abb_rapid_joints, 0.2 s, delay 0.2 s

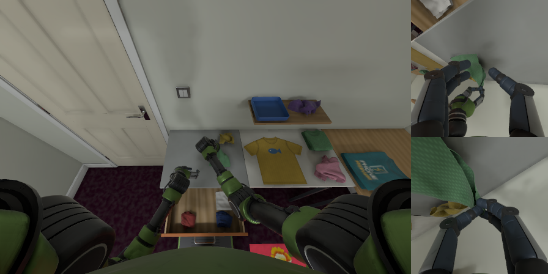R joints -28 16 73 -39 -87 -20, 638 -45 925, 70 5 -71, 30 89 35, 0, tips 0 -1 143, 12 3 146, -12 4 146. L joints -26 -23 116 -31 -62 -73, 420 76 937, 42 -45 -79, 53 82 -19, 32, tips 0 25 146, 12 -24 147, -12 -24 147. Torso joints 762. Base. Head 0 55. Camera 105 1 1758, 57 0 -82, 0 -100 0
T_ROB_R: MoveAbsJ [-28.4,15.7,73.4,-39.4,-86.5,-19.9], vmax, fine, tool0;
T_ROB_R: g_MoveTo 0.0;
T_ROB_R: Set_thumb [0.0,-0.9,143.3];
T_ROB_R: Set_index [11.5,2.9,145.8];
T_ROB_R: Set_middle [-11.5,4.4,145.7];
T_ROB_L: MoveAbsJ [-26.3,-23.2,116.5,-31.4,-61.7,-72.7], vmax, fine, tool0;
T_ROB_L: g_MoveTo 31.7;
T_ROB_L: Set_thumb [0.0,25.1,145.8];
T_ROB_L: Set_index [11.5,-23.7,146.8];
T_ROB_L: Set_middle [-11.5,-23.7,146.7];
Set_torso [762.5];
Set_base [0.0,0.0,0.0];
Set_head [-0.1,55.0];

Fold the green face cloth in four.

T_ROB_R: MoveAbsJ [-27.2,21.3,61.8,-38.1,-81.5,-19.5], vmax, fine, tool0;
T_ROB_R: Set_thumb [0.0,25.0,125.3];
T_ROB_R: Set_index [11.5,-19.3,132.8];
T_ROB_R: Set_middle [-11.5,-18.0,132.7];
T_ROB_L: Set_thumb [0.0,25.2,145.8];
T_ROB_L: Set_index [11.5,-23.8,146.7];
T_ROB_L: Set_middle [-11.5,-23.8,146.6];
Set_base [0.1,0.0,0.0];
